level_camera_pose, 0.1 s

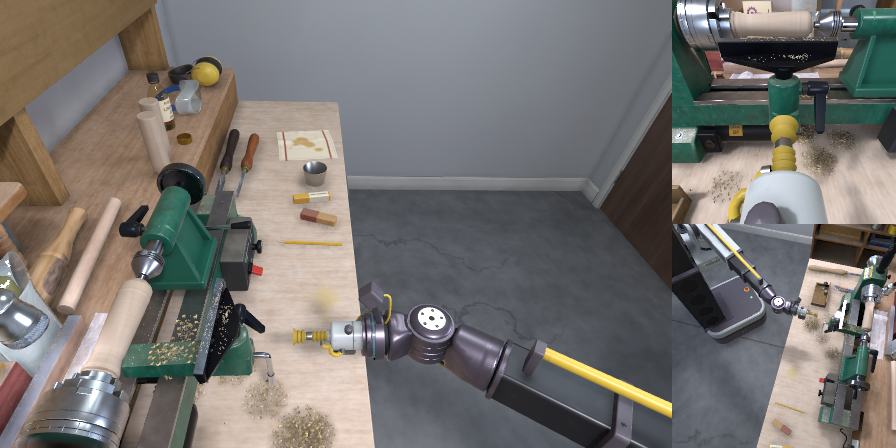R -41 492 313, -100 3 -3, -4 -23 97, 40. Camera 1538, 3 66 75, 100 -4 0
R490623328400503497496477597040

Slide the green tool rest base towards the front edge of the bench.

R499619329400503497496477597040
